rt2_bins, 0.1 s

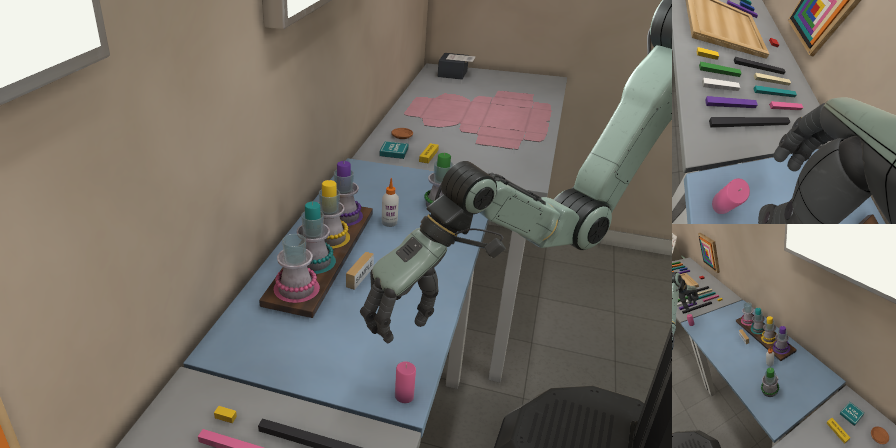R 423 542 976, 1 0 -100, 63 78 0, 51, tips 19 21 149, 31 91 150, 8 92 150, -13 48 80. Base. Camera 151 1353 1699, 38 -77 -52, -90 -44 -1

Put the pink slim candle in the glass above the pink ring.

0 125 131 114 128 128 128 142 128 128 128 128 128 128 128 128 128 128 128 128 128 128 128
